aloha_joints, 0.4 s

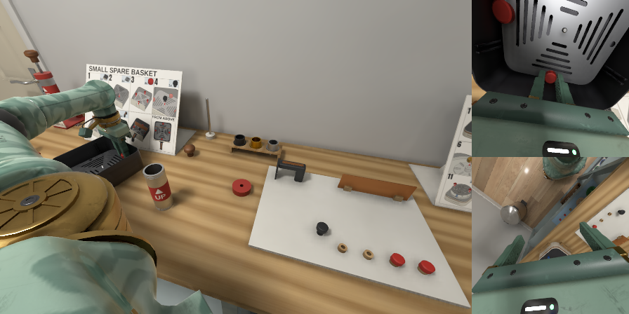R joints 143 50 -86 112 -106 145 -167, 346 -224 349, 0 0 -100, 0 100 0, 110. L joints 96 110 -97 67 125 -96 4, 188 762 32, 2 1 -100, -33 94 0, 21. Torso joints 281. Base. Head 52 37. Camera 142 65 450, 49 62 -60, 78 -62 0
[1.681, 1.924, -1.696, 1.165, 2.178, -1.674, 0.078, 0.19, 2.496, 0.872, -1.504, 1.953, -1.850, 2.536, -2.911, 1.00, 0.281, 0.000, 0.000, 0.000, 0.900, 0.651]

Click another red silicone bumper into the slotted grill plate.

[1.673, 1.919, -1.703, 1.163, 2.178, -1.671, 0.079, 0.00, 2.498, 0.867, -1.503, 1.950, -1.850, 2.539, -2.910, 1.00, 0.280, 0.000, 0.000, 0.000, 0.899, 0.651]
